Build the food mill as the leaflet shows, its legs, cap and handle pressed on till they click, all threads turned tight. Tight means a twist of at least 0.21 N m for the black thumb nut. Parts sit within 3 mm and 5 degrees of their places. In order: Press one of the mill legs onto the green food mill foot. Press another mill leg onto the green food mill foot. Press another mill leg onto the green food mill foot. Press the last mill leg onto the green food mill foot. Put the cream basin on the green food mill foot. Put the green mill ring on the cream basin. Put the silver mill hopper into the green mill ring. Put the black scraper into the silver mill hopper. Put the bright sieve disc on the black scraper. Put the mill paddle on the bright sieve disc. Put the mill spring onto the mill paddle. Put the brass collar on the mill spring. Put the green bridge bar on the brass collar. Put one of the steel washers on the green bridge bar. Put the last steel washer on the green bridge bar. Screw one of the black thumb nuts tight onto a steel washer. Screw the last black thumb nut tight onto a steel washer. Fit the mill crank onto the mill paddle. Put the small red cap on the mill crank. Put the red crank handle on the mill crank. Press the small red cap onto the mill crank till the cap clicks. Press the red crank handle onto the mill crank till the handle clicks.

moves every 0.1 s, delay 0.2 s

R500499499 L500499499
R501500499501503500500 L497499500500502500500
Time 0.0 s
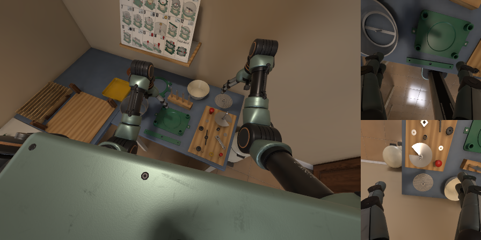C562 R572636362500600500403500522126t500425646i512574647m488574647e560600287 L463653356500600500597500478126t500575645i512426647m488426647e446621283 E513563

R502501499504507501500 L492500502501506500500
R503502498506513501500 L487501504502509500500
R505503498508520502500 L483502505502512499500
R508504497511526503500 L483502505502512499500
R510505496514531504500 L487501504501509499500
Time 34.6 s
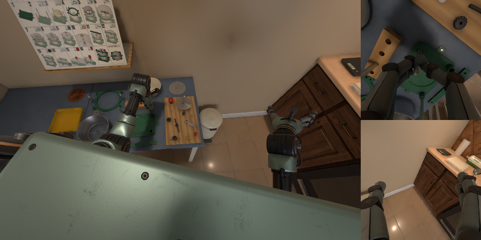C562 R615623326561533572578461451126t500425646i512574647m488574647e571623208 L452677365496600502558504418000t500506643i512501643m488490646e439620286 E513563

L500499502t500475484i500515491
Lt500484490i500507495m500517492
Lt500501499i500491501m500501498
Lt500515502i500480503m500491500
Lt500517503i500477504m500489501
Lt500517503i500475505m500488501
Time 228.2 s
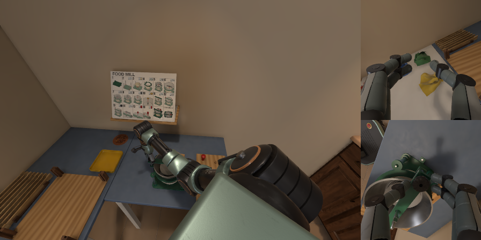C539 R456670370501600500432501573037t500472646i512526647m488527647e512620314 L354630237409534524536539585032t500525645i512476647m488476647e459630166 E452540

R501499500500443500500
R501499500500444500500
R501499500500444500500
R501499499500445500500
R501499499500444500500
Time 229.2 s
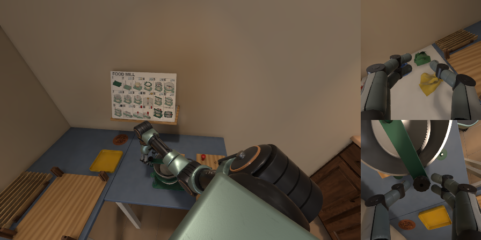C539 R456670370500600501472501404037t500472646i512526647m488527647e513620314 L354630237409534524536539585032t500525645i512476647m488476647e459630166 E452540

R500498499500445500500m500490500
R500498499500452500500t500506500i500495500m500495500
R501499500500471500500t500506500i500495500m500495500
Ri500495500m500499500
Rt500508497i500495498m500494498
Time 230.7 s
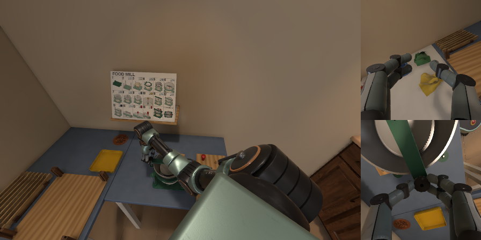C539 R456670370500600501442501419019t500481645i512518646m488518646e513620314 L354630237409534524536539585032t500525645i512476647m488476647e459630166 E452540

R501499499500557500500t500528485m500477490
R501498498500556500500t500527487i500480492m500478491
R500498499500557500500
R500499499500556500500
R500498499500556500500
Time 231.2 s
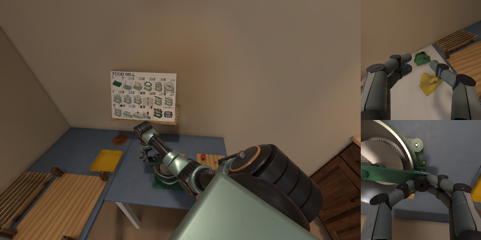C539 R456670370501600500401501511019t500481645i512518646m488517646e512620314 L354630237409534524536539585032t500525645i512476647m488476647e459630166 E452540

R500498499500556500500
R500499499500556500500t500526487i500481492m500479491
R500499499501557500500
R500498500500556500500t500526488i500482493
R500499500500555500500
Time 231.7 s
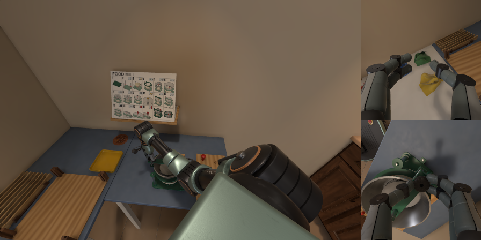C539 R456670369500600500462500592020t500481645i512518646m488517646e512620314 L354630237409534524536539585032t500525645i512476647m488476647e459630166 E452540

R500499500500557500500t500526487
R500499500500558500500
R500499500500557500500
R500499500500556500500
R501499501500557500500
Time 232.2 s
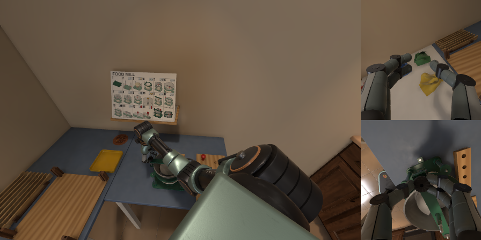C539 R456670370500600499561501580020t500481645i512518646m488517646e512620314 L354630238409534524536539585032t500525645i512476647m488476647e459630167 E452540

R501499501500556500500
R501499500500556500500
R501499500500556500500
R501499500500554500500
R501499500500542500500
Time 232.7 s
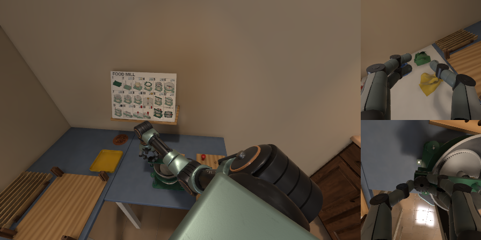C539 R456670370499600500599501486020t500481645i512518646m488517646e513620314 L354630238409534524536539585032t500525645i512476647m488476647e459630166 E452540

R501499500500523500500t500521491i500485495m500483494
R502499500500506500500t500508497i500494498m500493498
R502499500500491500500t500499500i500501500m500501500
R501499499500472500500t500498500i500502500m500502500
R501499499500455500500t500497500i500503500m500503500
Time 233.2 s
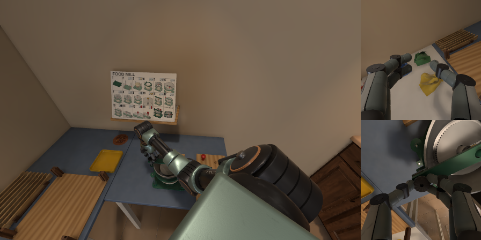C539 R456670370499600500588500453022t500480645i512519646m488518647e513620314 L354630237409534524536539585032t500525645i512476647m488476647e459630167 E452540

R501499499500446500500t500497500i500504500m500504500
R501499499500444500500t500494500i500506500m500507500
R501499499500444500500
R501499498500445501500m500504500
R501499498500445501500
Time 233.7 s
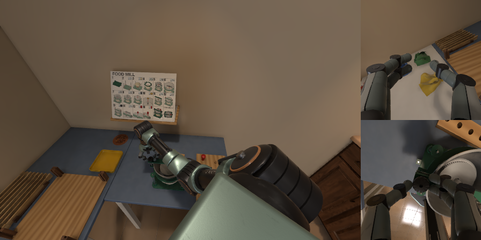C539 R456670370500600499589500545034t500474645i512525646m488525647e512620314 L354630237409534524536539585032t500525645i512476647m488476647e459630166 E452540

R501499499500444500500
R501499500500445500500
R501499499500445500500
R501499499500444500500
R501499499500445500500
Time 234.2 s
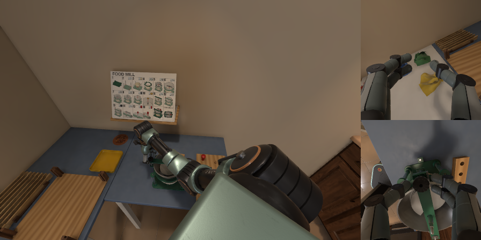C539 R456670370500600499505501600037t500472645i512526646m488527647e512620314 L354630237409534524536539585032t500525645i512476647m488476647e459630166 E452540

R501499500500445500500
R501499499500444500500
R501499499500445500500
R502499500500445500500
R501499500500444500500
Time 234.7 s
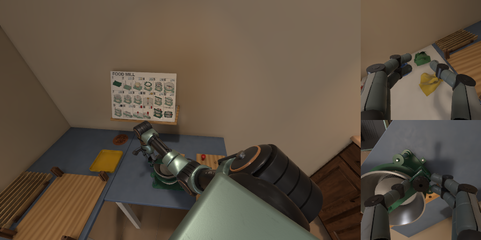C539 R456670370501600500417501555037t500472645i512526646m488527647e512620314 L354630237409534524536539585032t500525645i512476647m488476647e459630166 E452540

R501499500500445500500
R501499499500444500500
R501499500500445500500
R500499500500445500500
R500499500500445500500
